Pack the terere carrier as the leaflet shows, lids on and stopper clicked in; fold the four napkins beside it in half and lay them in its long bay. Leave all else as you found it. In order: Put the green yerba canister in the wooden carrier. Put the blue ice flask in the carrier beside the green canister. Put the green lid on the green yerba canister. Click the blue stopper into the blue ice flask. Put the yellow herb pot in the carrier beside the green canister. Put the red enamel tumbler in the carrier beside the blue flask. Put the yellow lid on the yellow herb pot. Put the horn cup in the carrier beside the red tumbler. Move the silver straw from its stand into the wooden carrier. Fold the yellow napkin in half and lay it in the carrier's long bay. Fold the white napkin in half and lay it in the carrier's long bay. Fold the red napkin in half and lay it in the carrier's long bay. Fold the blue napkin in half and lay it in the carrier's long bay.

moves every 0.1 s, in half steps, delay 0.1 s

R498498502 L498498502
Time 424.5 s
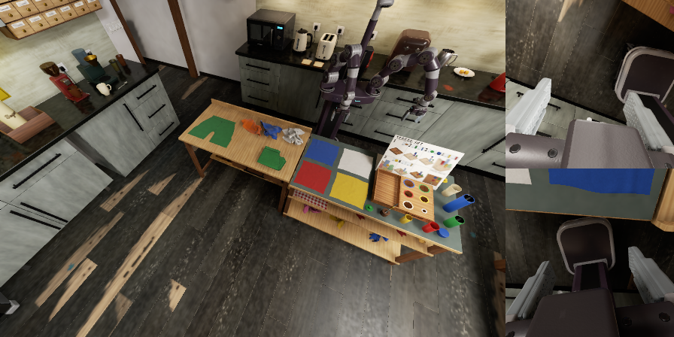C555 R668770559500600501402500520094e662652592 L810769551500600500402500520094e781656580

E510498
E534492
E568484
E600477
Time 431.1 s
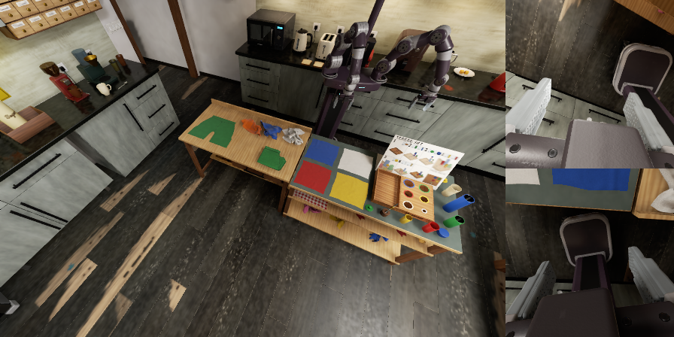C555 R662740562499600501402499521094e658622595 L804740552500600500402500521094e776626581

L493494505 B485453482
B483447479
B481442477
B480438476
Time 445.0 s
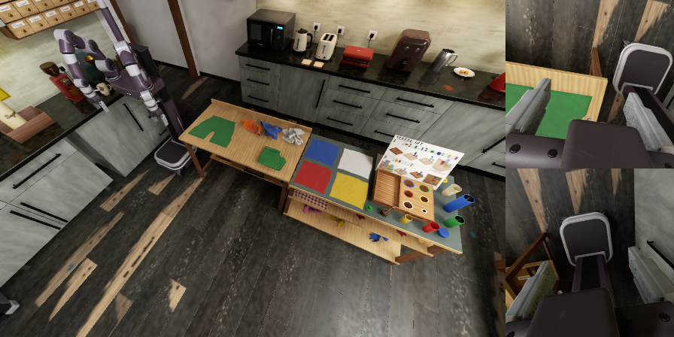C555 R183740571500600501411500545094e187622609 L317739526500600500411500545094e298626566

B570500500
B569500500
B567500500
B565500500
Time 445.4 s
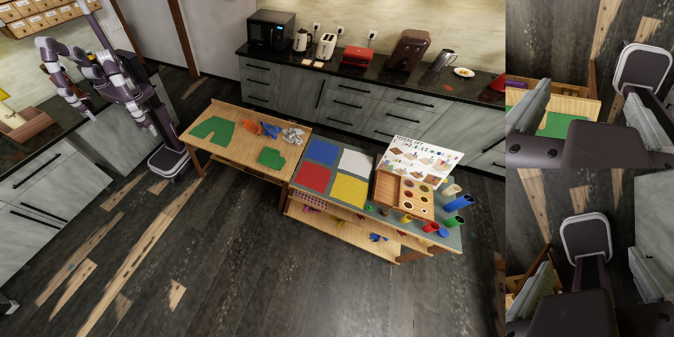C555 R169740545500600501411499545094e174622582 L304739500500600500411500545094e285626539

B563500500
B561500500
B560500500
B558500500
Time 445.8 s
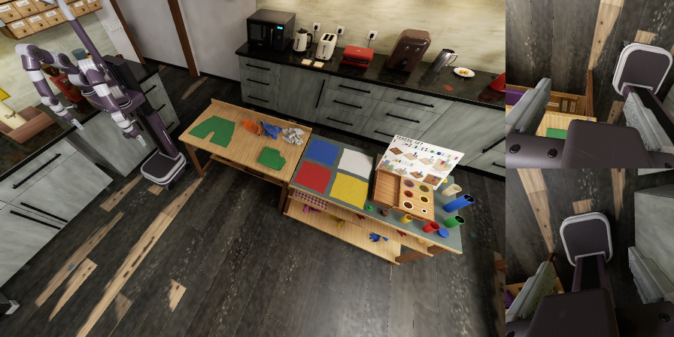C555 R157740521500600501411499545094e162622558 L292739476500600500411500545094e272626515

B555500500
B552500500
B550500500
B548500500
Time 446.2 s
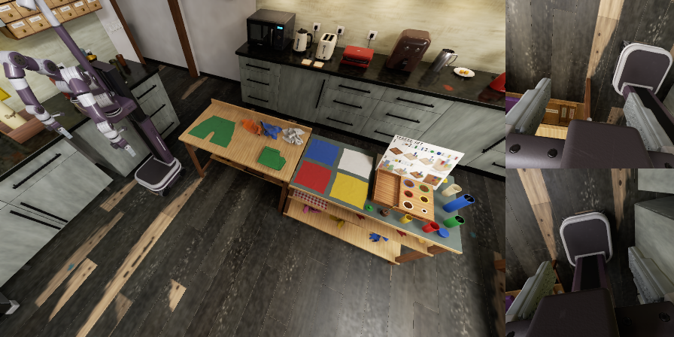C555 R147740500500600501411499545094e151622537 L281739455500600500411500545094e262626494

B545500500
B542500500
B539500500
B536500500
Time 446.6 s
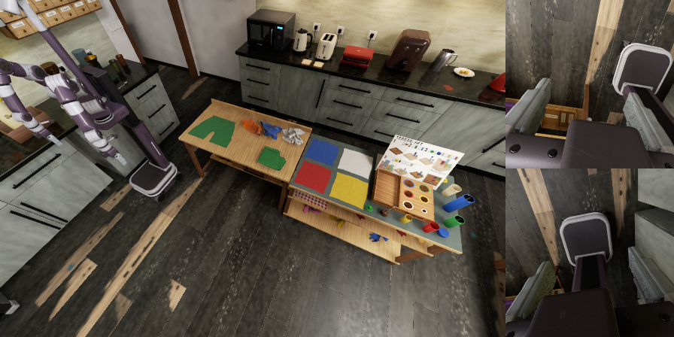C555 R138740484500600501411499545094e142622520 L273739438500600500411500545094e253626477

B533500500
B530500500
B527500500
B523500500
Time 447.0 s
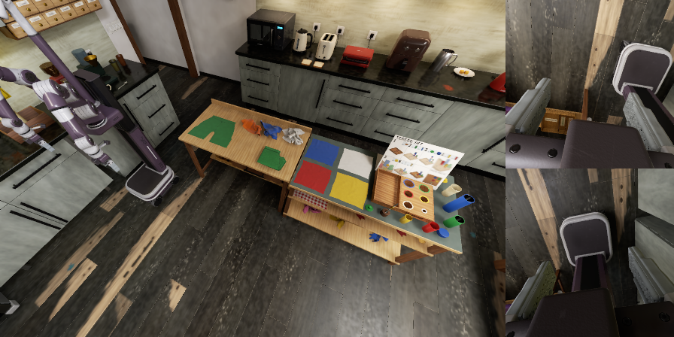C555 R132740471500600501411499545094e136622507 L267739426500600500411500545094e247626464

B520500500
B517500500
B514500500
B510500500
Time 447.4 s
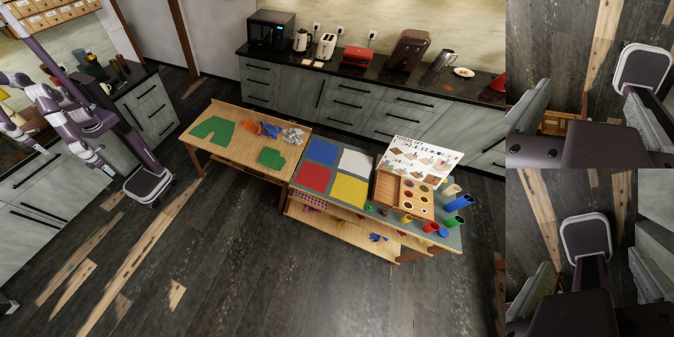C555 R128740464500600501411499545094e132622499 L263739419500600500411500545094e243626456

B506500500
B503500500
B503501502
B506505508
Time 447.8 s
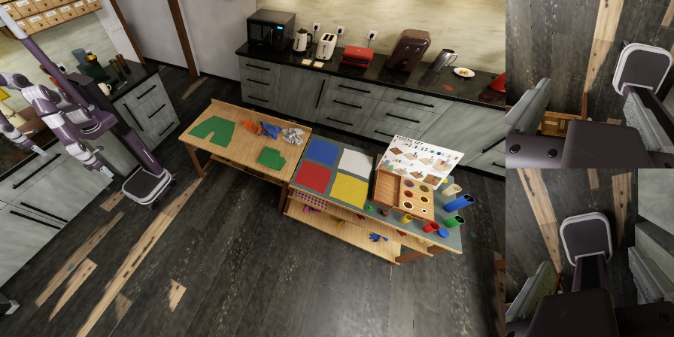C555 R127740462500600501411499545094e130622496 L262739417500600500411500545094e241626453

B512510516
B519516524
B525521532
B530526539
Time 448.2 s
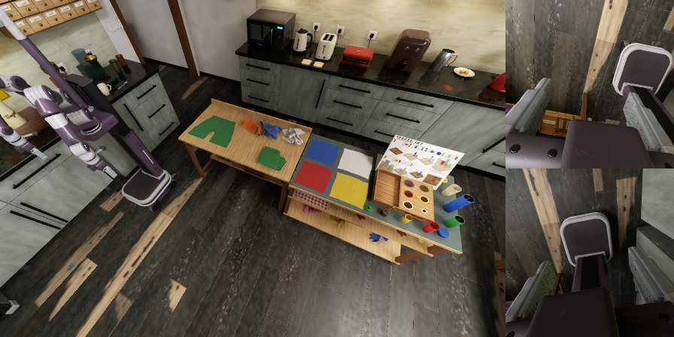C555 R133740452500600500408500540094e133622488 L269739415500600500408500540094e246627450

B534531546
B538535552
B542538557
B546542561
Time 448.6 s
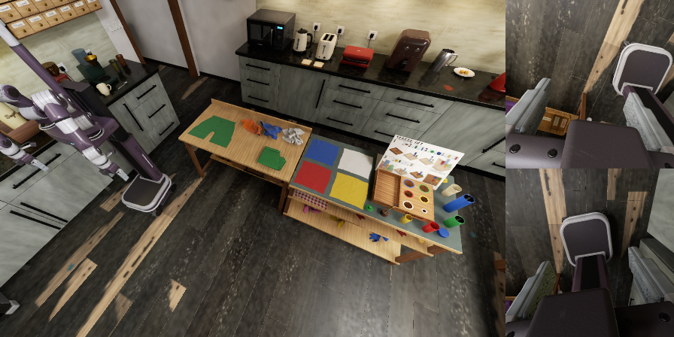C555 R150740426500600501404500527094e144622464 L291739408500600500404500526094e261627440

B549545565
B551547569
B553549571
B554550573
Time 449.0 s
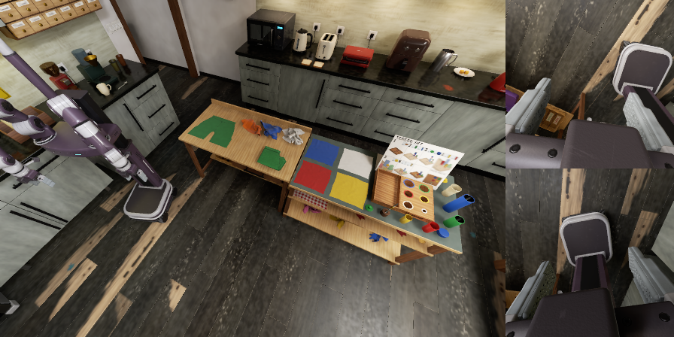C555 R179741394500600501400500508094e166622431 L321739404500600500400500507094e285627431

B554550573
B553550573
B552549571
B551547569
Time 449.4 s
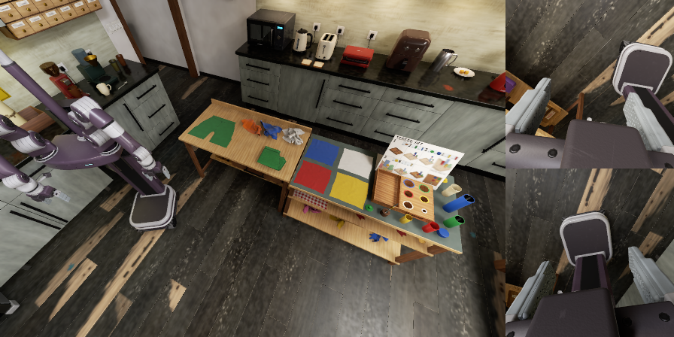C555 R218740367499600501401500486094e197622400 L355739407500600500401500486094e314626425

B549545566
B546542562
B543539557
B539535552
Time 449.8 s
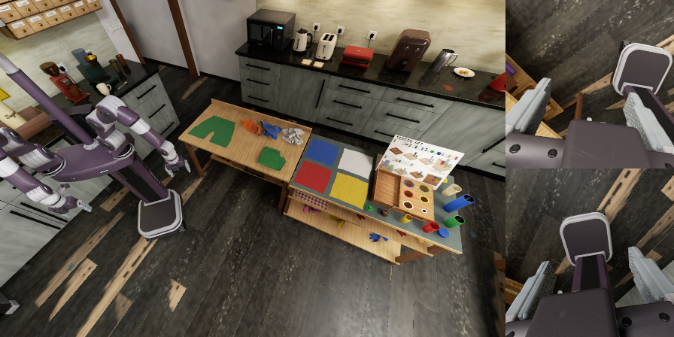C555 R257741351499600501405499467094e231622379 L384739416500600500406500467094e340626426

B534531546
B530526540
B525522533
B519517525
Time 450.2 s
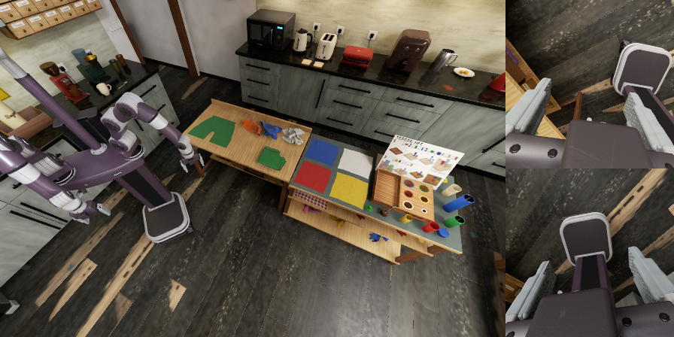C555 R285740344499600500411499455094e257622368 L402739425500600500411500455094e358626430

B513511517
B507505509
B503502504
B504500503
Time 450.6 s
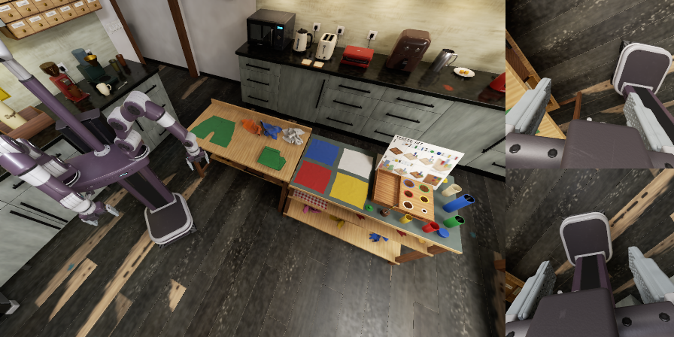C555 R295740343499600500413499451094e268622364 L408739429500600500413500451094e365626432

B509499506
B514499510
B518500513
B523500517
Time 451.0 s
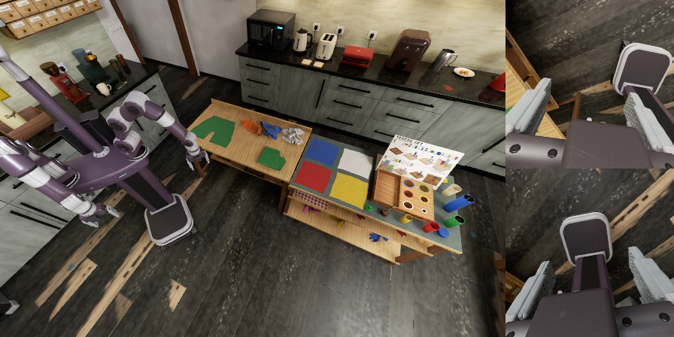C555 R298740340499600500414500449094e271622361 L409739428500600500414500449094e367626430

B528500520
B532500524
B536500527
B541500530
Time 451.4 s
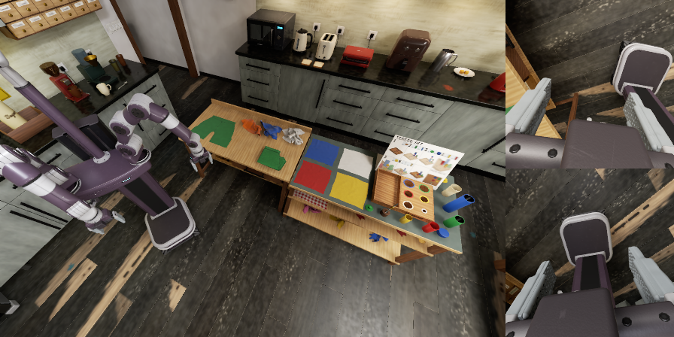C555 R310740331499600500417500444094e280622351 L415739426500600500417500444094e373626426

B545500533
B548501536
B552501538
B555501540
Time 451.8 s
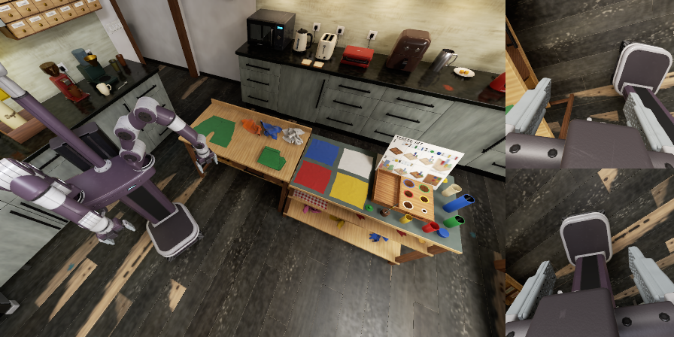C555 R329740319499600500423500436094e297622337 L424739424500600500423500436094e382627420

B558501543
B561501545
B564501547
B566501549
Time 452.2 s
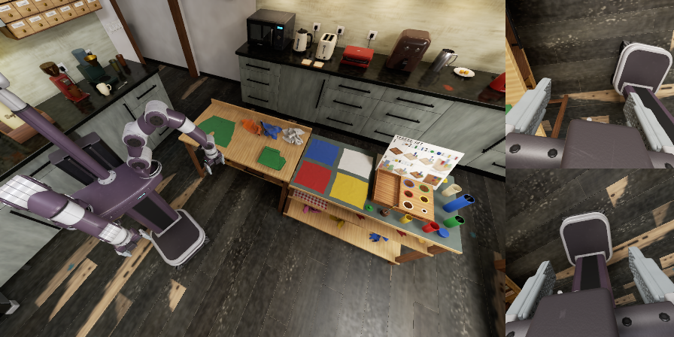C555 R355740306499600500432500427094e320622320 L436739423500600500432500426094e394627413

B568502550
B570502551
B571502552
B571502553
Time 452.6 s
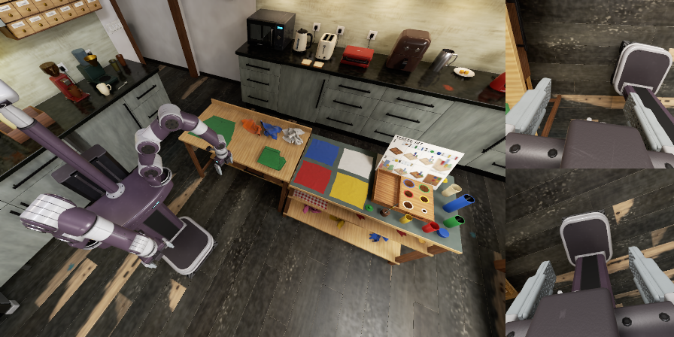C555 R388740295499600500444500417094e351622304 L450739423500600500444500417094e410627407

B572502554
B573502554
B574502554
B573502554
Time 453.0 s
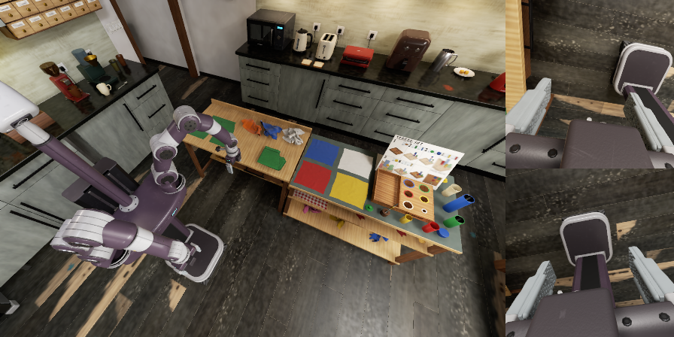C555 R424740289499600500457500409094e385622293 L465739425500600500458500409094e427627404

B572501554
B571501553
B570502552
B569502550
